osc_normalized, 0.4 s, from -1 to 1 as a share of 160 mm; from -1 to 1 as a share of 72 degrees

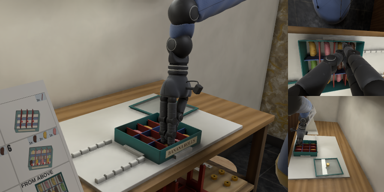R 553 -62 68, -17 18 -97, 3 98 17, 0, tips 0 26 174, 15 29 192, -15 25 191. Base. Camera -30 718 533, 63 -69 -34, -72 -69 5

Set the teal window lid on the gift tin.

[-0.010, -0.032, 0.137, -0.002, -0.118, 0.000, 1.00, 0.000, -0.011, 0.014, 0.000, 0.000, 0.000, 0.000, 0.101, 0.030, 0.000, 0.000, 0.000]
